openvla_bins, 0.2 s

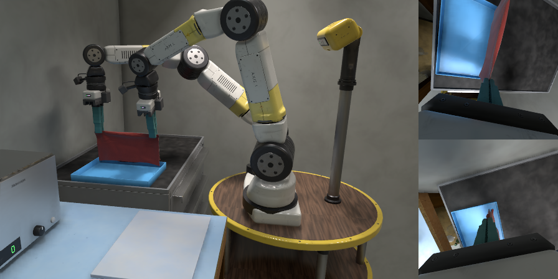R -398 -37 1222, -1 97 26, 17 -25 95, 2. L -198 -21 1186, 2 85 53, 18 -52 83, 2. Camera 435, 2 -97 -26

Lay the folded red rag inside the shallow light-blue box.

125 150 122 128 128 128 0 125 150 122 128 128 128 0
